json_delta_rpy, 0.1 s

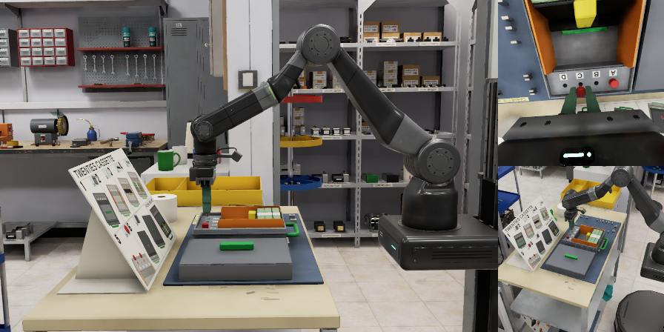R 672 -29 99, 0 0 -100, 1 100 0, 17. Base. Camera 550 1384 413, 0 -99 -14, -100 0 -1

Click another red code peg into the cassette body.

{"arm": {"position": {"x": -0.2, "y": -0.2, "z": -2.0}, "grip": 0.00}}
